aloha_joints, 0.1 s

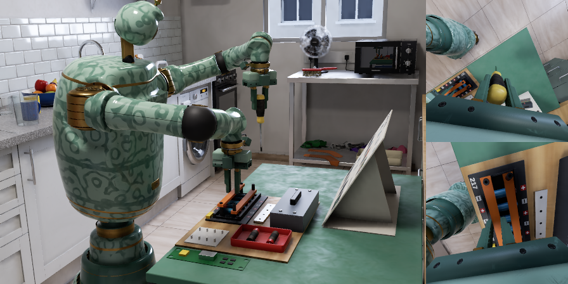R joints 96 10 -101 103 -125 95 -19, 404 19 64, 0 1 -100, 100 -9 0, 17. L joints 117 62 -87 113 -127 136 131, 430 310 274, -3 4 -100, 78 63 1, 29. Torso joints 277. Base. Camera 768 -1375 568, -28 93 -24, 96 28 -3
[2.042, 1.089, -1.511, 1.973, -2.209, 2.374, 2.282, 0.26, 1.679, 0.170, -1.764, 1.794, -2.182, 1.653, -0.336, 0.15, 0.277, 0.000, 0.000, 0.000]

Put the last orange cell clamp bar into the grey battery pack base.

[2.043, 1.089, -1.511, 1.973, -2.208, 2.374, 2.281, 0.17, 1.667, 0.172, -1.769, 1.795, -2.193, 1.642, -0.329, 0.00, 0.277, 0.000, 0.000, 0.000]
